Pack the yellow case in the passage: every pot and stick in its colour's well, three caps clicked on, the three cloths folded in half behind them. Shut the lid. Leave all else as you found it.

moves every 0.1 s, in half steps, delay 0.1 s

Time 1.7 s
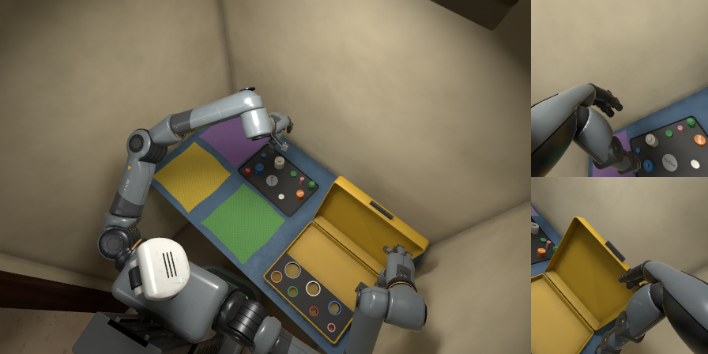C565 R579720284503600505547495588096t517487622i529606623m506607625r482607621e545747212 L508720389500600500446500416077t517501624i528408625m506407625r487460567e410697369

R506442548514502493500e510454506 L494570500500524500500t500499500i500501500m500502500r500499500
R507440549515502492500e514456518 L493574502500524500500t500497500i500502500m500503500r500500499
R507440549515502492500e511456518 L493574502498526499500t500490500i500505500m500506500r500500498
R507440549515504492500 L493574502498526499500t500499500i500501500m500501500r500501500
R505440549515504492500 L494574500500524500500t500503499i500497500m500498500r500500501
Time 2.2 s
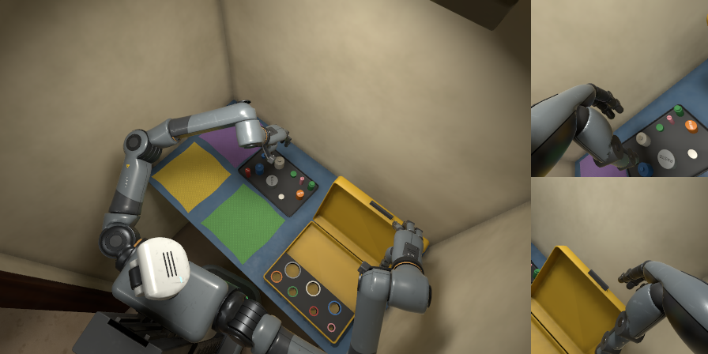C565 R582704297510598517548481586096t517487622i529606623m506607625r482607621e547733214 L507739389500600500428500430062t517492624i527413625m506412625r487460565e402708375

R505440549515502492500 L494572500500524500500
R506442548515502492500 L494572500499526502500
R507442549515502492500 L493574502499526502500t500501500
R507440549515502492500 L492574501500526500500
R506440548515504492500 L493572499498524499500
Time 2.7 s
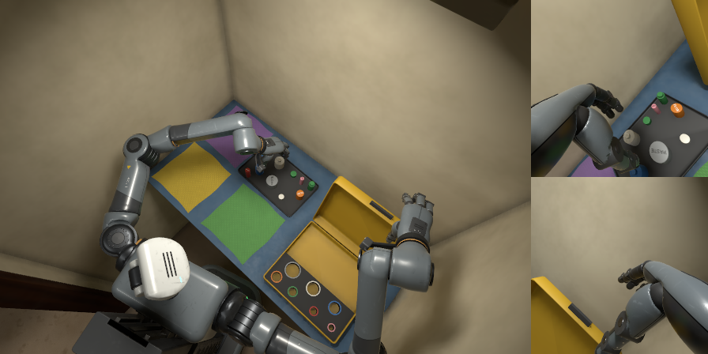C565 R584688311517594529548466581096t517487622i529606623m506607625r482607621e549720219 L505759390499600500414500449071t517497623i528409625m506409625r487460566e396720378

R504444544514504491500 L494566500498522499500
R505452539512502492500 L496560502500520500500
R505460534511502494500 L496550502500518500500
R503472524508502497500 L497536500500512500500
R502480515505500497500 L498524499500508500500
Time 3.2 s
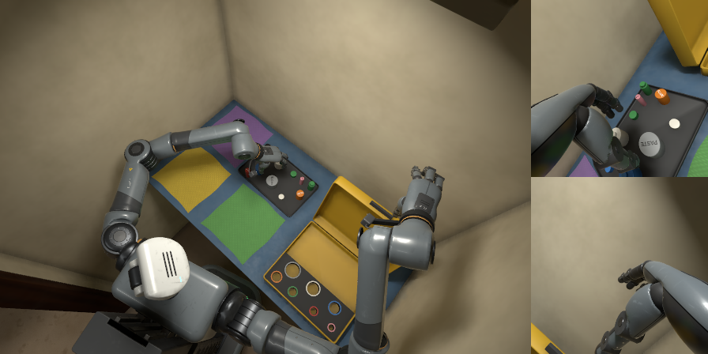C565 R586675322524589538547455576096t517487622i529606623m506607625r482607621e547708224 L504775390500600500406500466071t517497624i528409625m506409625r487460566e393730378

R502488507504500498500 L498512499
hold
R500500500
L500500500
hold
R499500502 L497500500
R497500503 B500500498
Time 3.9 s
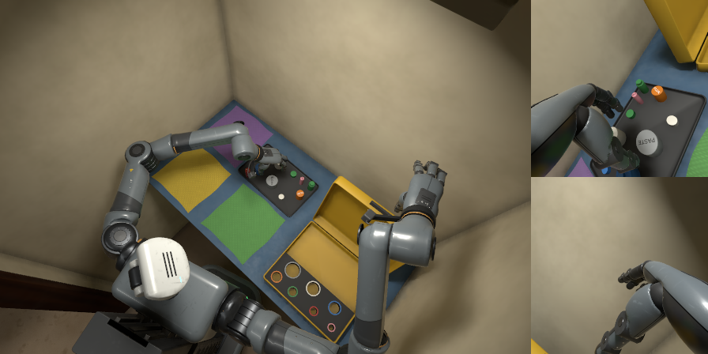C565 R586673324525588540547453575096t517487622i529606623m506607625r482607621e547706225 L504778390500600500405500468071t517497624i528409625m506409625r487460566e392732378

R498500506 L496500502 B500500496
R498500506500498500500 L496500502 B500500493
R498500506 L495498503 B500500491
R496500507500498500500 L492498506500498500500 B500500488
R494500513500498500500 L488500508500496500500 B500500487
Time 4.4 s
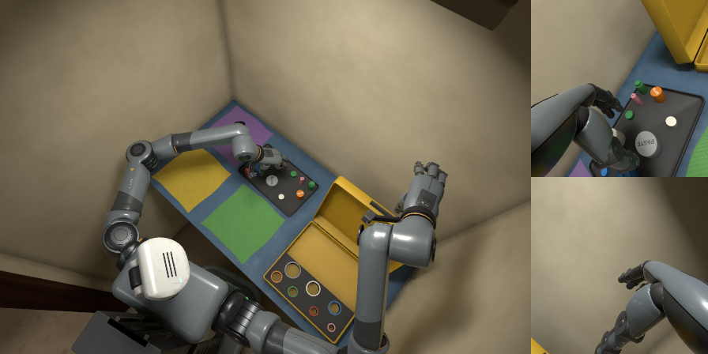C565 R586673323525588540547453575096t517487622i529606623m506607625r482607621e546705223 L505778389500600500405500470071t517497624i528409625m506409625r487460566e393732379

R491498522500496500500 L482500511500496500500 B500500485
R489498528500494500500 L478500513500496500500 B500500484
R486500531500494500500 L474500514500494500500 B500500483
R487500533500494500500 L473500516500494500500 B500500482
R485500535501494498500 L471500517500494500500 B500500480
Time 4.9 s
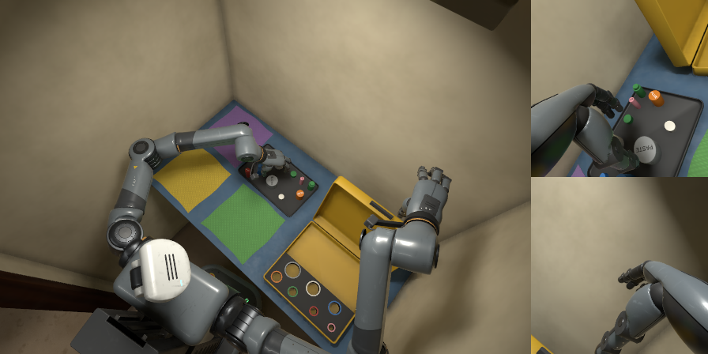C565 R587673320525589539549453574096t517487622i529606623m506607625r482607621e543702218 L507778388500600500404500471071t517497624i528409625m506409625r487460566e395731381

R484498539501494498500 L467500519500492500500 B500500478
R484500539500492500500 L467500519500492500500 B500500478
R483500544500492500500 L465500522500492500500 B500500477
R483500546500492500500 L462500525500492500500 B500500476
R482500548502492501500 L460500524500492500500 B500500476
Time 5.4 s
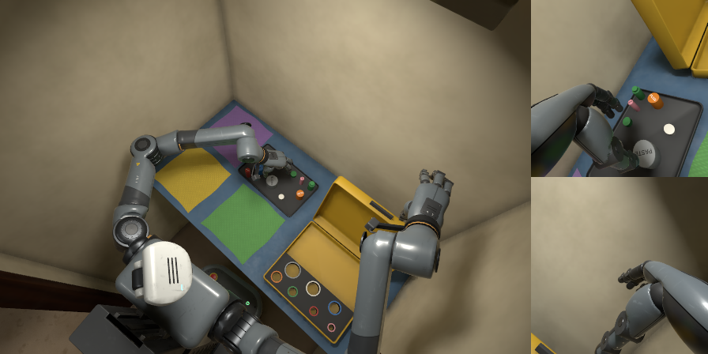C565 R588673318526588538549453573096t517487622i529606623m506607625r482607621e537695213 L508778387500600500404500472071t517497624i528409625m506409625r487460566e396731384

R481500549502490501500 L460500524500492500500 B500500476
R479500551500490500500 L459500525499490502500 B500500476
R481498549501490498500 L459500525499490502500 B500500476
R482500551501490498500 L459500525500490500500 B500500476
R482500551500492500500 L459500525500492500500 B500500476
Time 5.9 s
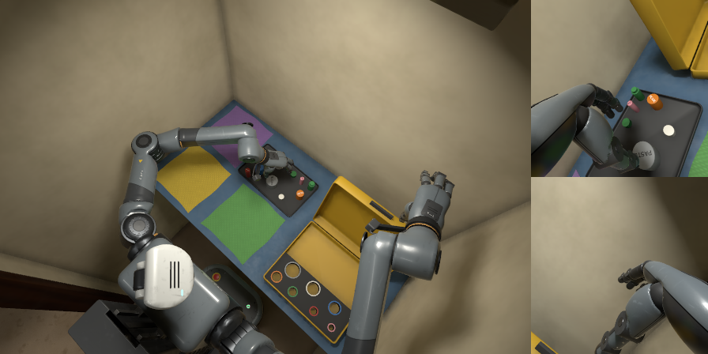C565 R588673317526588538550453573096t517487622i529606623m506607625r482607621e531688210 L509778387500600500404500473071t517497624i528409625m506409625r487460566e397729386

R482498551500492500500 L459500525500492500500 B500500477
R479500551500490500500 L459500525500490500500 B500500478
R481500549503490500500 L460500524500490500500 B500500479
R482500548503492500500 L460500524499492502500 B500500480
R486500543500492500500 L465498522500492503500 B500500481
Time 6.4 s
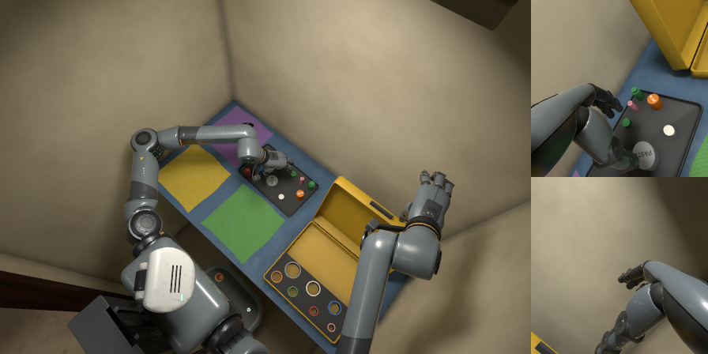C565 R588673317526588539550453573096t517487622i529606623m506607625r482607621e524682210 L509778387501600500404501473071t517497624i528409625m506409625r487460566e397727388

R484500542500492500500 L467500522502492501500 B500500483
R484498539500494500500 L469500520500494500500 B500500484
R485500538500494500500 L469500520500494500500 B500500486
R487500533500494500500 L471500517500494500500 B500500488
R489500530500494500500 L474500514500494500500 B500500490
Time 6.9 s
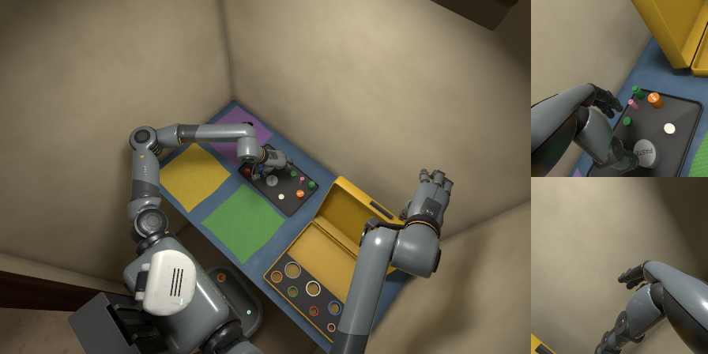C565 R588673318526589539549454574096t517487622i529606623m506607625r482607621e521679212 L508778387500600500404500472071t517497624i528409625m506409625r487460566e396725389

R489498528501494498500 L478500513500494500500 B500500492
R491500522 L482500511 B500500494
R493500517500498500500 L486500509500496500500 B500500495
R495500514500498500500 L489500506
R495500512 L490500505
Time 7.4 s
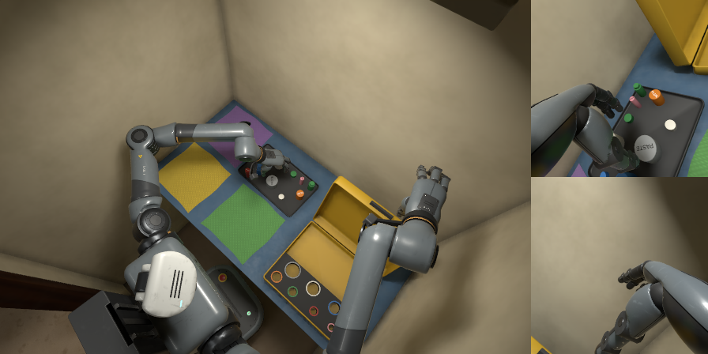C565 R587673321526588539548453574096t517487622i529606623m506607625r482607621e520678214 L506778388500600500404500471071t517497624i528409625m506409625r487460566e395723388

R495500509502498501500 L492498506499498502500
R496498507 L493498505
R499498504500498500500
hold
hold
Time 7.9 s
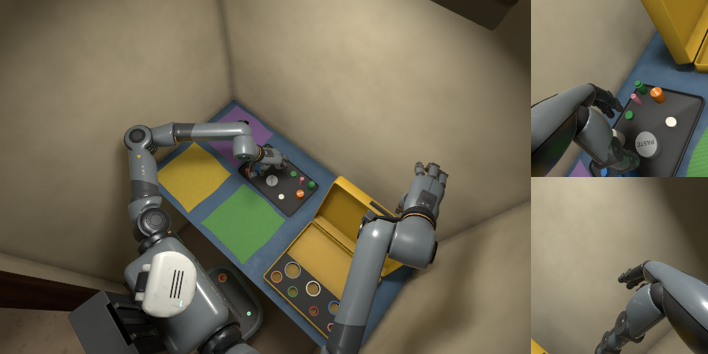C565 R586673323525588540547453574096t517487622i529606623m506607625r482607621e520677215 L505778389500600500405500470071t517497624i528409625m506409625r487460566e393723388

hold
L500504500
L498508499
L498516499
L498522499
L498530499
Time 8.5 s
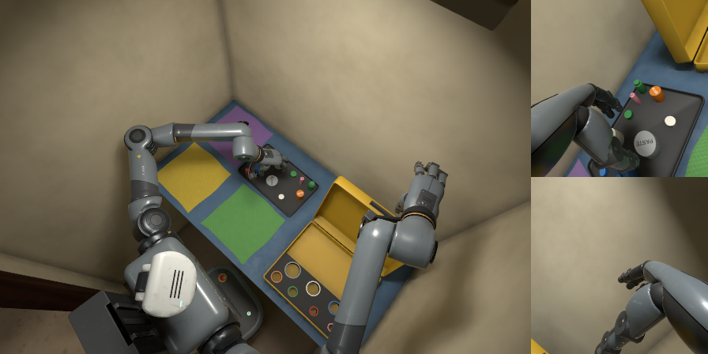C565 R586673323525588540547453575096t517487622i529606623m506607625r482607621e520677215 L504779389500600500405500469071t517497624i528409625m506409625r487460566e393723388

L497536497
L497540497
L497542497500498500500
L500542497
L500542497
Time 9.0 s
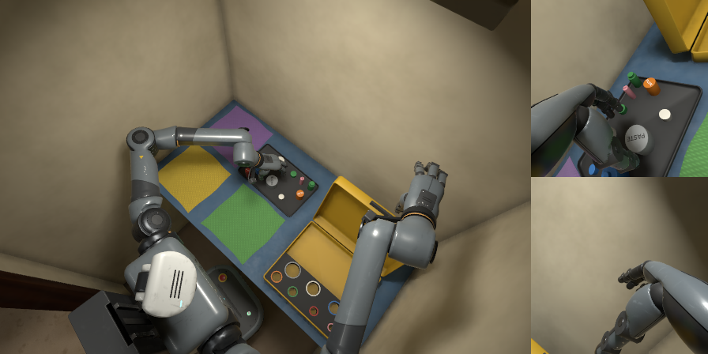C565 R586673323525588540547453575096t517487622i529606623m506607625r482607621e520677215 L504789389500600500405500469071t517497624i528409625m506409625r487460566e394726388

L500542500
L500538500
L500532500
L498526499
L497518500
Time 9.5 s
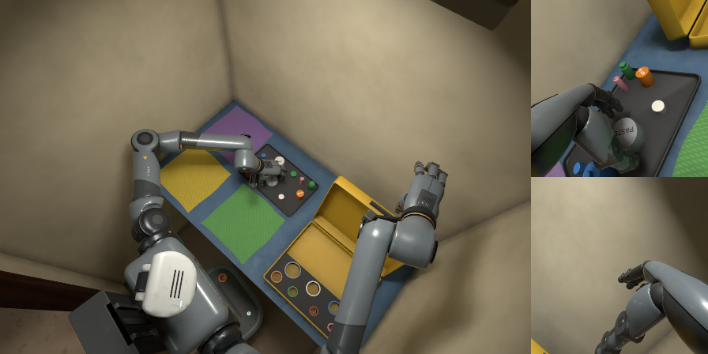C565 R586673323525588540547453575096t517487622i529606623m506607625r482607621e520677215 L504800389500600500405500469071t517497624i528409625m506409625r487460566e395731389

L500510500
L500506500
L500502500
hold
hold
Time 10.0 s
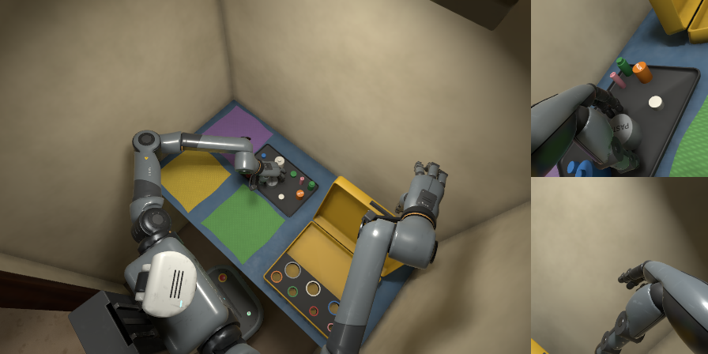C565 R586673323525588540547453575096t517487622i529606623m506607625r482607621e520677215 L504803389500600500405500469071t517497624i528409625m506409625r487460566e395732389

hold
Lt500497500i500502500m500503500
Lt500495500i500504500m500505500
Lt500495500m500505500
Lt500495500i500504500m500505500
Lt500495500i500504500m500505500
Lt500496500i500504500m500505500
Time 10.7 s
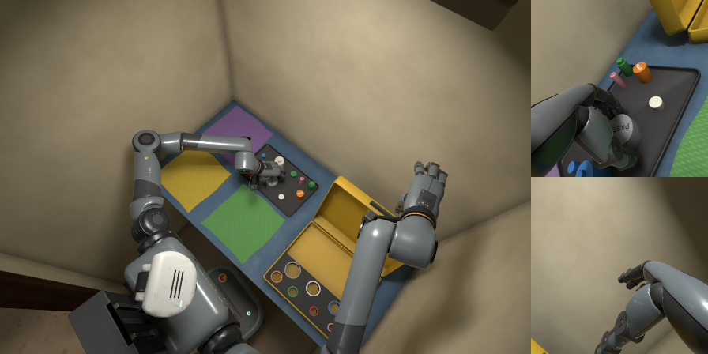C565 R586673323525588540547453575096t517487622i529606623m506607625r482607621e520677215 L504802389500600500405500469061t517492624i527413625m506415625r487460566e395732389

Lt500496500i500504500m500505500
Lt500496500i500505500m500505500
Lt500496500i500505500m500505500
Lt500496500i500505500m500505500
Lt500496500i500505500m500501500
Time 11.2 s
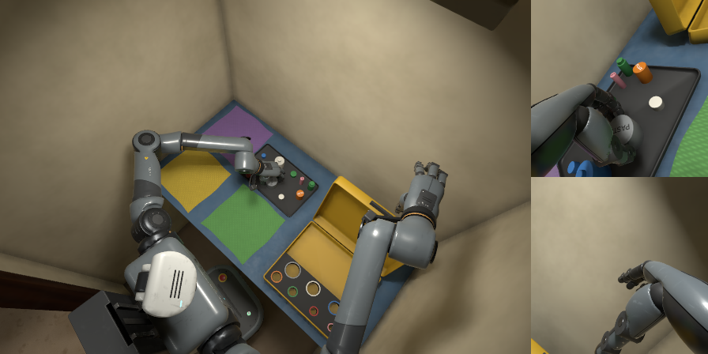C565 R586673323525588540547453575096t517487622i529606623m506607625r482607621e520677215 L504802389500600500405500469048t517486624i527420625m506422625r487460566e395732389

Lt500501500i500505500
Lt500497500i500501500m500502500
Lt500491499i500503499m500506499r500500498
Lt501484498i500506499m500508498r500500497
Lt501483498i499507499r500500497
Lt501483498i499508499m500509498r500500497
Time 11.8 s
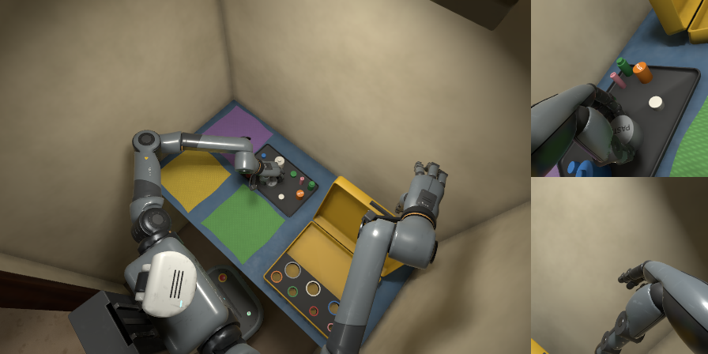C565 R586673323525588540547453575096t517487622i529606623m506607625r482607621e520677215 L504802389500600500405500469044t517485624i526424625m506425625r487460564e395732389

Lr500500497
Lr500500497
Lr500500497
hold
L500498500t502483497r500499497
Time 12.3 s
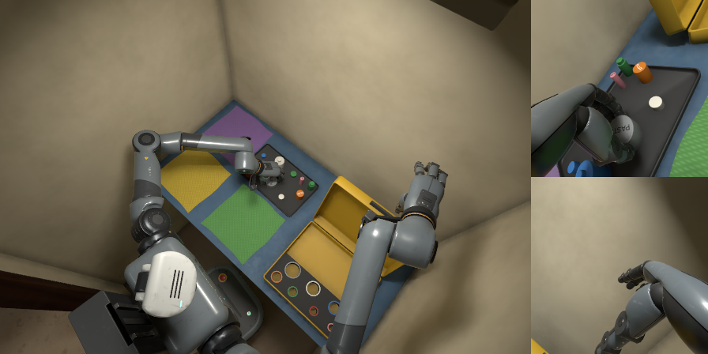C565 R586673323525588540547453575096t517487622i529606623m506607625r482607621e520677215 L504802389500600500405500469043t517484624i526424625m506425625r487460560e395732389

L500492500
L500480500
L500464500r500499499
L500450497
L502438489
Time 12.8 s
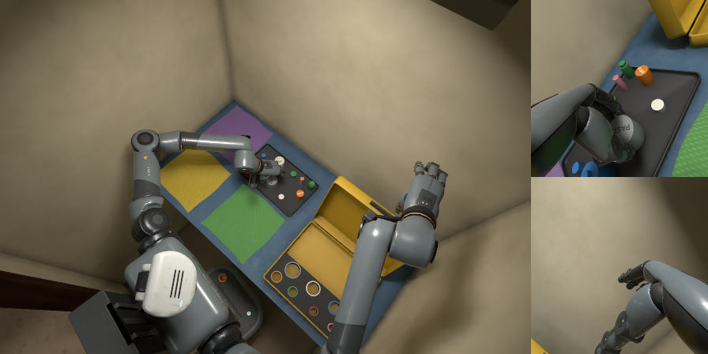C565 R587673323525588540547453575096t517487622i529606623m506607625r482607621e520677215 L504799389500600500405500469043t517484624i526424625m506424625r487458557e395730389

L504434474500502500500
L511448448500506500500
L516474424500510500500
L518490410500512500500
L518496410500510500500
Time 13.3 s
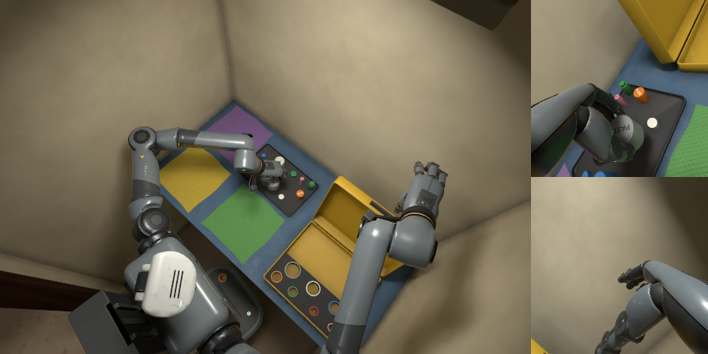C565 R586673323525588540547453575096t517487622i529606623m506607625r482607621e520677215 L506785378500600500404500473043t517484624i526424625m506424625r486458557e396726389

L518498410500510500500e546504506
L520500408500510500500
L518500410500510500500
L517500408500510500500
L518498410500510500500
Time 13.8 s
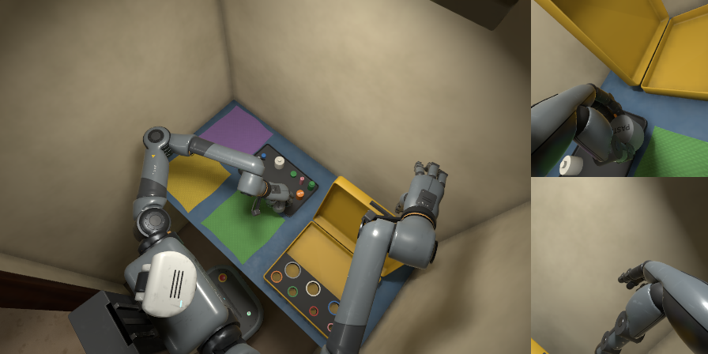C565 R586673323525588540547453575096t517487622i529606623m506607625r482607621e520677215 L511785351500600500402500483043t517484624i526424625m506424625r486458557e411729390

L520498408500510500500
L518498410500510500500
L517500408498510499500
L518498410498510499500
L518498407500510500500
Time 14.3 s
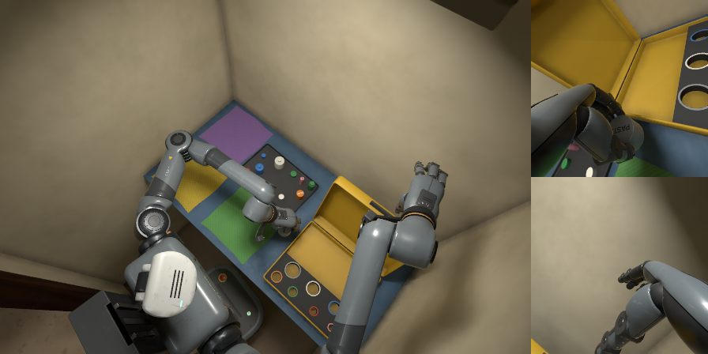C565 R587673323525588540547453575096t517487622i529606623m506607625r482607621e520677215 L516785327500600500400500492043t517484624i526424625m506424625r486458557e430733387

L518498410500510500500
L518500410500510500500
L517502414500510500500
L515508420498512499500
L511522445
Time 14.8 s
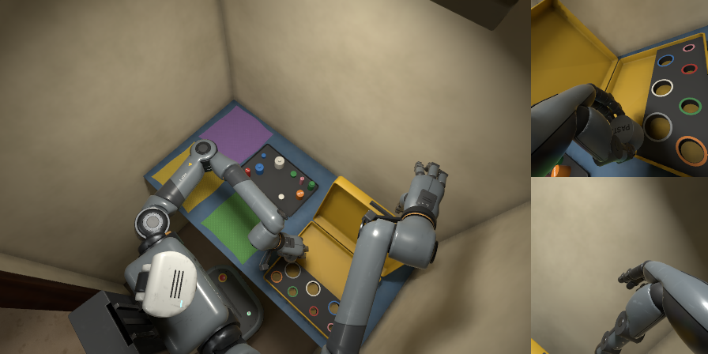C565 R587673323525588540547453575096t517487622i529606623m506607625r482607621e520677215 L521785305499600500400499500043t517484624i526424625m506424625r486458557e447735380

L505534470
L502534489
L500524497
L498512499
hold
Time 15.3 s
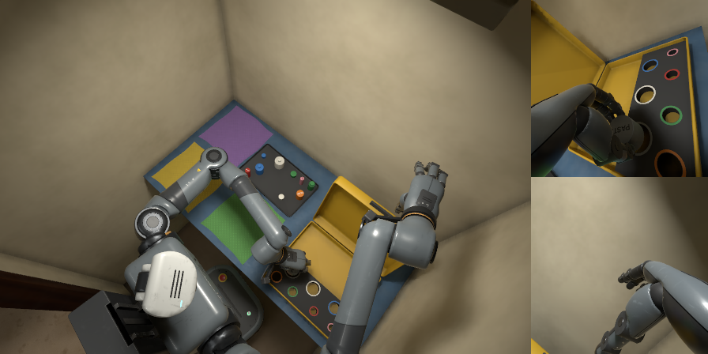C565 R586673323525588540547453575096t517487622i529606623m506607625r482607621e520677215 L523793297500600500400500503043t517484624i526424625m506424625r486458557e453739376

hold
hold
L500500500
L500504500
L501508498
L503510497
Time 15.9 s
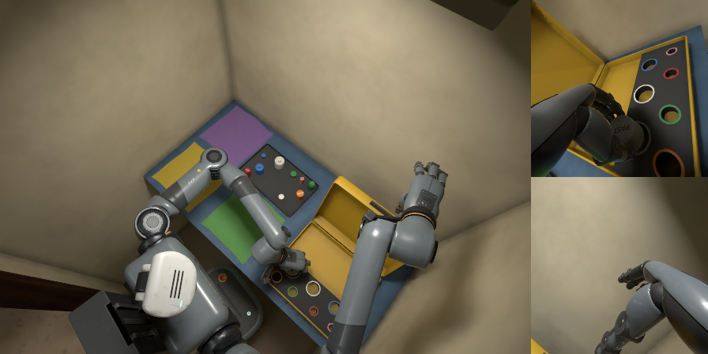C565 R586673323525588540547453575096t517487622i529606623m506607625r482607621e520677215 L523794297500600500400500503043t517484624i526424625m506424625r486458557e453739376

L501512498
L500514500
L500514500
L500514500
L500514500
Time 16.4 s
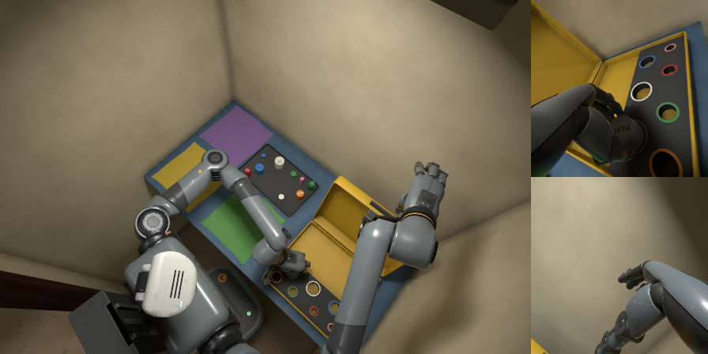C565 R586673323525588540547453575096t517487622i529606623m506607625r482607621e520677215 L523797296500600500400500503043t517484624i526424625m506424625r486458557e453741375

L500514500
L500512500
L498512499
L498510499
hold
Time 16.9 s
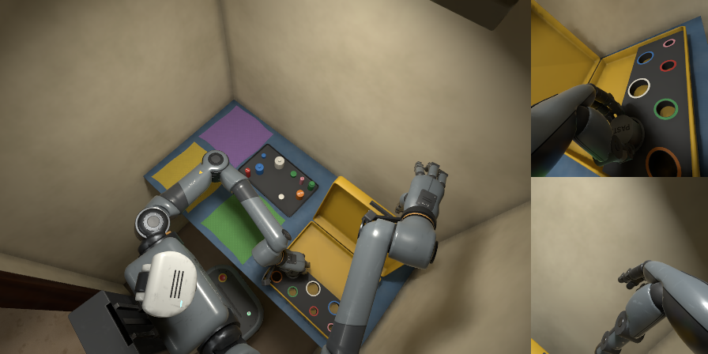C565 R587673323525588540547453575096t517487622i529606623m506607625r482607621e520677215 L523801296500600500400500503043t517484624i526424625m506424625r486458557e453743375

L500502500
hold
hold
hold
Lt501492499i500504500m500505499
Lt501500500i500501500m500501500
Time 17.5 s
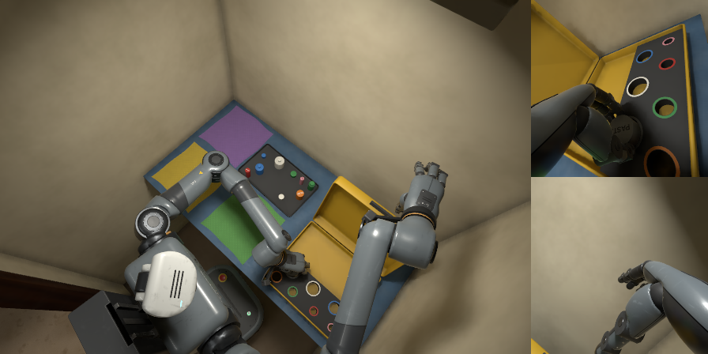C565 R586673323525588540547453575096t517487622i529606623m506607625r482607621e520677215 L523802296500600500400500503043t517484624i526424625m506424625r487458557e453743375

Lt500501500i500499500m500499500
Lt500501500i500498500m500498500
Lt500501500i500497500m500497500
Lt500502500i500497500m500497500
Lt500507500i501493500m500492500r500501504
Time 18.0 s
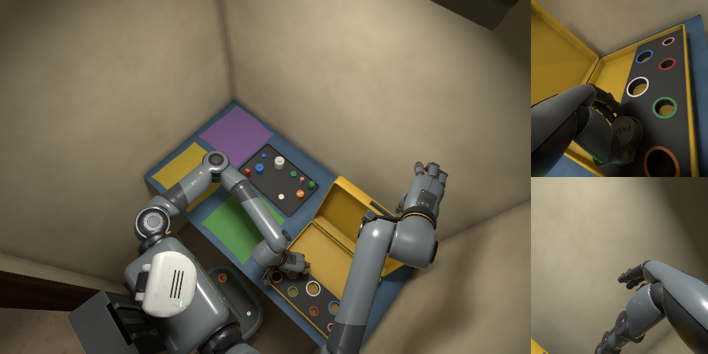C565 R586673323525588540547453575096t517487622i529606623m506607625r482607621e520677215 L523802296500600500400500503050t517487624i527420625m506421625r486458557e453743375

Lt500505500r500501505
Lr500501505
Lr500501505
Lr500501505
hold
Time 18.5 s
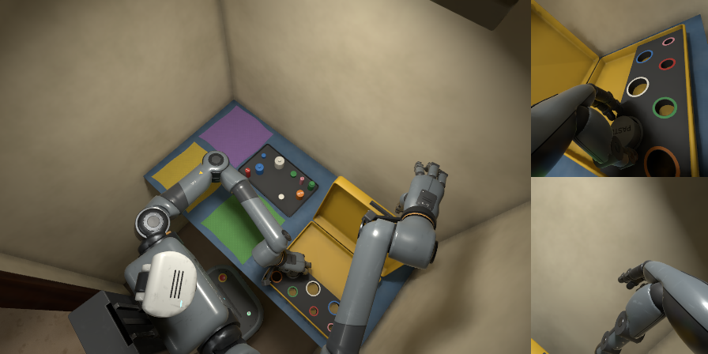C565 R586673323525588540547453575096t517487622i529606623m506607625r482607621e520677215 L523802296500600500400500503061t517492624i527415625m506414625r487460564e453743375

hold
Lr500500501
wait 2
L500496500
L500490500
L500480500
L499472502
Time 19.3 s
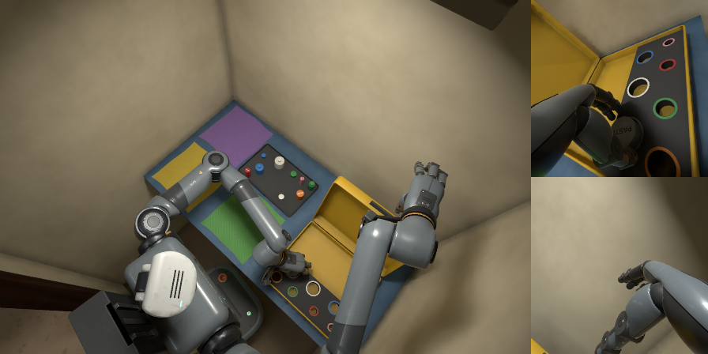C565 R587673323525588540547453575096t517487622i529606623m506607625r482607621e520677215 L523800296500600500400500503061t517492624i527415625m506414625r487460567e453742375

L499466502
L500462500
L500466500e501492498
L500476500502500501500
L500488500
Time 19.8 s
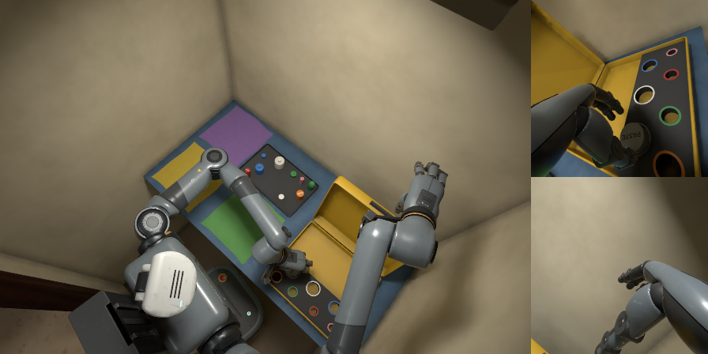C565 R586673323525588540547453575096t517487622i529606623m506607625r482607621e520677215 L523791296500600500400500503061t517492624i527415625m506414625r487460567e453738375

L500494500
L500498500
hold
hold
L501498508500498500500t500495500i500505500m500506500
L503498518500496500500t500489500i499510500m500511500
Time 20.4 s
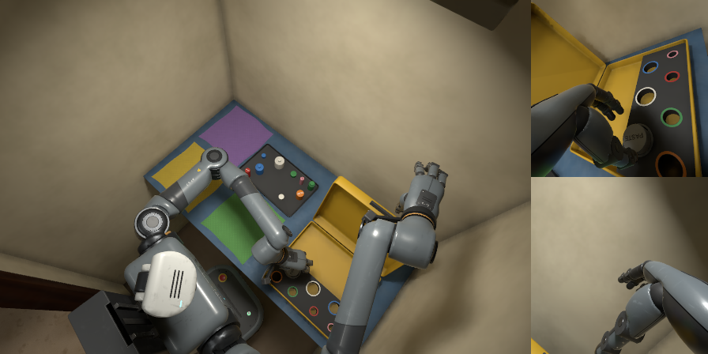C565 R586673323525588540547453575096t517487622i529606623m506607625r482607621e520677215 L523790296500600500400500503061t517492624i527415625m506414625r487460567e454738375

L505496531500492500500t500489500i499511500m500513500
L506494542500488500500t500489500m500506499
L507492559500484500500t500497500i499506500m500505500
L509490572500482500500t500497500m500503500
L511488579500480500500t500500499m500502500
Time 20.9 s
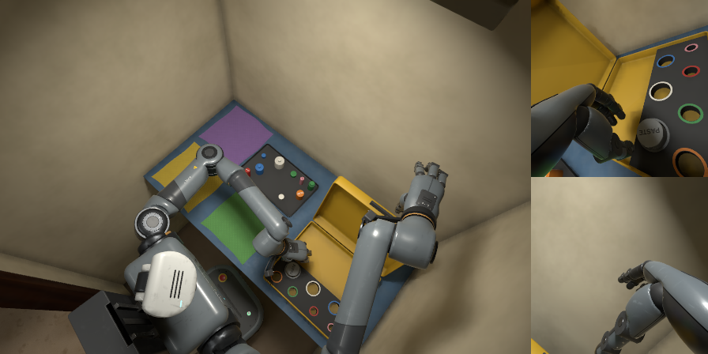C565 R587673323525588540547453575096t517487622i529606623m506607625r482607621e520677215 L524789306500600500400500494035t517479624i526427625m506427625r487460567e449736379

L511488581500480500500t500493499i500504499m500504499r500500499
L512490583500478500500t500499500i500501500m500501500r500499500
L512490583500478500500t499500500i500499500r500500501
L512492583500478500500m500498500r500500501
L512494583500478500500i500499500m500499500
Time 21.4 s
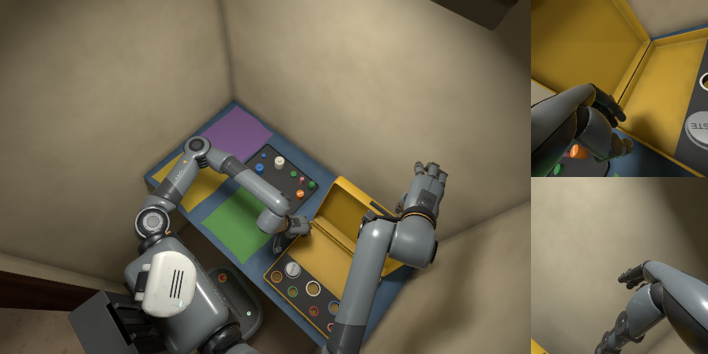C565 R586673323525588540547453575096t517487622i529606623m506607625r482607621e520677215 L528786330500600499404500473030t517477623i526430625m506430625r487460567e437733385

L512496583502480501500
L511498584503480500500
L511500584501478498500
L512502583500478500500
L511504584500478500500
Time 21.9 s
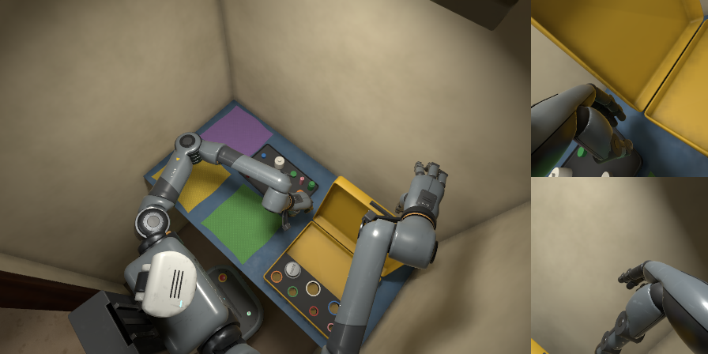C565 R586673323525588540547453575096t517487622i529606623m506607625r482607621e520677215 L531785350500600500410500457031t517477623i526429625m506429625r487460567e432732387

L512506583500478500500
L511508584500478500500
L511510581500478500500
L511510579501480498500
L512508574501480498500
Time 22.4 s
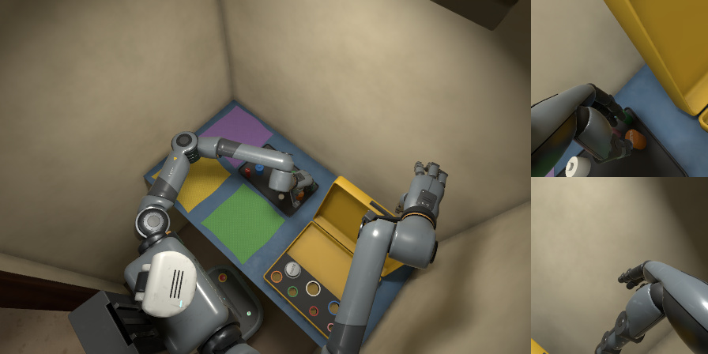C565 R586673323525588540547453575096t517487622i529606623m506607625r482607621e520677215 L534787373500600499420499439031t517477623i526429625m506429625r487460567e429732388

L508506563502482501500
L508506552502486501500
L505504537501492498500
L503502524501494498500
L501500511
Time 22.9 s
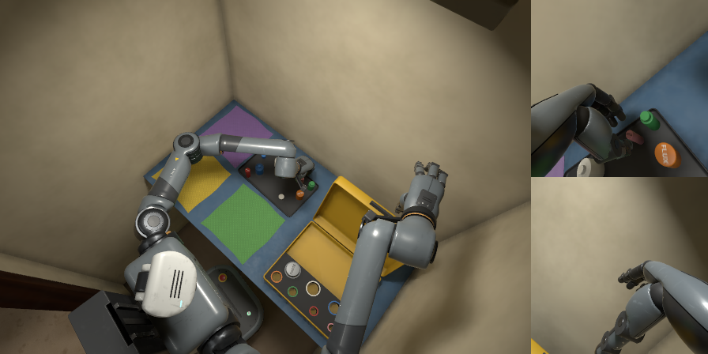C565 R587673323525588540547453575096t517487622i529606623m506607625r482607621e520677215 L536789388500600500430500429031t516477623i526429625m506429625r487460567e431733387

hold
hold
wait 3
L501498498
hold
hold
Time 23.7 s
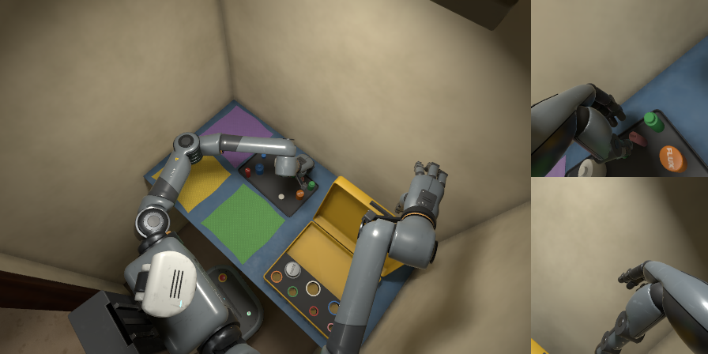C565 R586673323525588540547453575096t517487622i529606623m506607625r482607621e520677215 L536789390500600500431500428031t516477623i526429625m506429625r487460567e431733387

hold
L498506499
L500510497
L498518496
L500524497
L500530497
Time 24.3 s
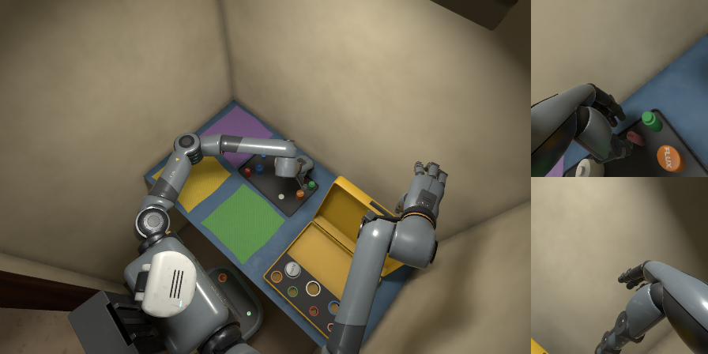C565 R586673323525588540547453575096t517487622i529606623m506607625r482607621e520677215 L536792389500600500431500428031t516477623i526429625m506429625r487460567e431734387

L500530500
L499530502e498520499
L500528500
L500520500
L500512500
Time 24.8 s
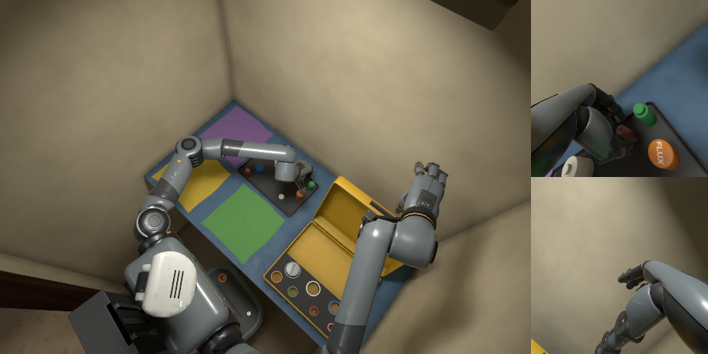C565 R586673323525588540547453575096t517487622i529606623m506607625r482607621e520677215 L536799389500600500431500428031t516477623i526429625m506429625r487460567e431738387

hold
hold
hold
Lt500496501i499506500m500505500
hold
Lt500495500i499506500m500506500
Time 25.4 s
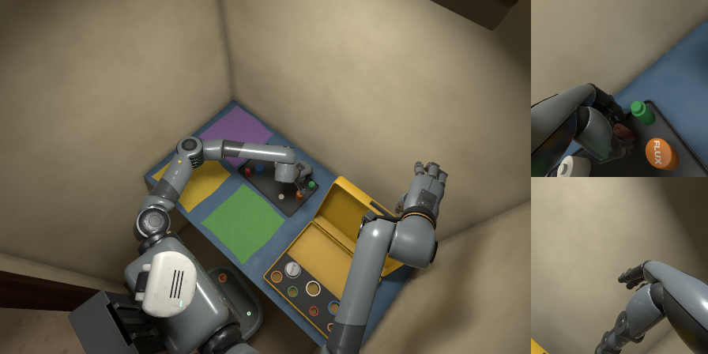C565 R586673323525588540547453575096t517487622i529606623m506607625r482607621e520677215 L536801389500600500431500428027t516476624i525432625m506432625r487460567e432738387

Lt500494500i499506500m500506500
Lt500494500i499506500m500506500
Lt500495500i499506500m500506500
Lt500494500i499506500m500506500
Lt500499500i500503500m500506500
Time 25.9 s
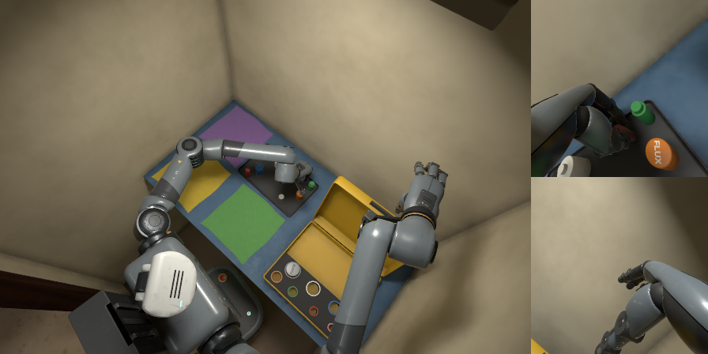C565 R586673323525588540547453575096t517487622i529606623m506607625r482607621e520677215 L536800389500600500431500428011t516469624i525441625m506441625r487460567e432738387

Lt501494498i500503498m500502498r500500499
Lt501488496i500505497m500503497r500500497
Lt502483495i500506498m500505497
Lt501486495i499507498m500506497r500500497
Lt502487496r500500497
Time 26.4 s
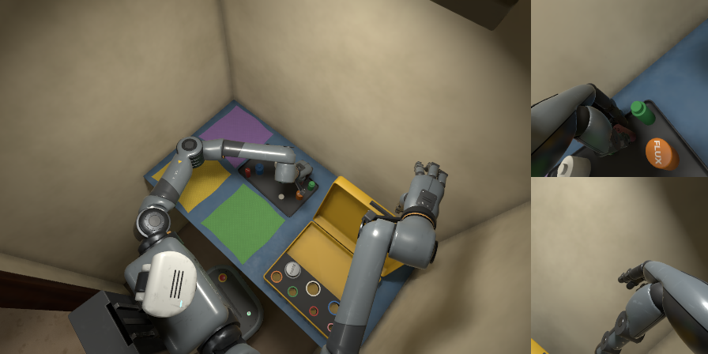C565 R587673323525588540547453575096t517487622i529606623m506607625r482607621e520677215 L536801389500600500431500428008t517466624i525442625m506441625r487460564e432738387

L500494500m500507497r500500497
L500486500r500500497
L500472500
L500458500t501488496r500500497
L498444493
